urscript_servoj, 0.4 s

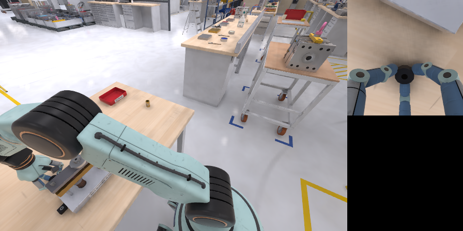R joints -14 39 73 -3 58 -62, 567 146 877, 0 0 -100, 23 97 0, 26, tips 0 -22 146, 19 10 146, -18 10 146. Torso joints 216. Base. Head -66 45. Camera 8 135 1467, 29 -65 -70, -92 -40 0
servoj([-0.2432, 0.6802, 1.2735, -0.0443, 1.0170, -1.0768])
rq_move(208)
set_thumb([0.000, -0.022, 0.146])
set_index([0.019, 0.010, 0.146])
set_middle([-0.018, 0.010, 0.146])
set_torso([0.216])
set_base([0.000, 0.000, 0.0000])
set_head([-1.1560, 0.7768])

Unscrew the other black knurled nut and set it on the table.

servoj([-0.2433, 0.6786, 1.2734, -0.0442, 1.0186, -1.0777])
rq_move(191)
set_thumb([0.000, -0.028, 0.146])
set_index([0.024, 0.013, 0.146])
set_middle([-0.023, 0.012, 0.146])
set_base([0.000, 0.000, 0.0001])
